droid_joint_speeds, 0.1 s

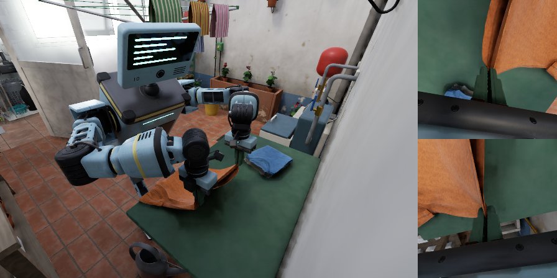R joints 134 26 -86 77 -86 97 -45, 615 -152 921, 6 0 -100, 99 12 6, 3. L joints 136 19 -87 77 -84 97 -26, 598 86 926, 7 0 -100, -99 -9 -7, 3. Torso joints 283. Base. Camera 897 -425 1409, -56 62 -55, 73 69 3

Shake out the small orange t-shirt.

[-0.09, -0.06, -0.04, -0.20, -0.08, -0.10, -0.15, 0.95, -0.11, -0.10, -0.03, -0.31, -0.01, -0.05, -0.22, 0.95, 0.000, 0.000, 0.000, 0.00]
